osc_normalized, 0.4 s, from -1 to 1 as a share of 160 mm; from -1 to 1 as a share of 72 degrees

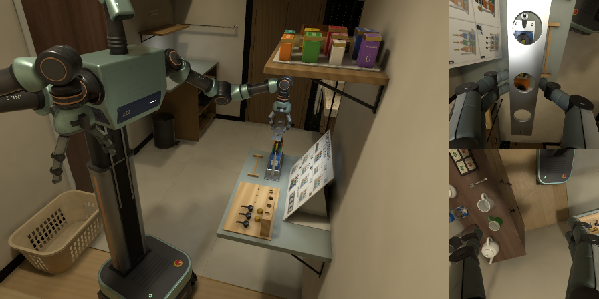R 332 -395 490, 0 0 -100, 0 100 0, 126, tips 0 -75 146, 12 74 147, -12 74 147. L 508 550 242, 0 -1 -100, -97 -26 0, 41, tips 0 30 145, 12 -29 146, -12 -28 147. Base. Camera 916 -744 882, -42 75 -51, 87 50 3

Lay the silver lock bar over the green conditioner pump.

[-0.001, 0.002, 0.002, 0.000, 0.000, 0.000, -1.00, 0.000, 0.000, 0.000, 0.000, 0.000, 0.000, 0.000, 0.000, 0.000, 0.008, 0.089, -0.321, 0.000, 0.000, 0.000, 0.59, 0.000, 0.000, 0.000, 0.000, 0.000, 0.000, 0.000, 0.000, 0.000, 0.000, 0.000, 0.000]
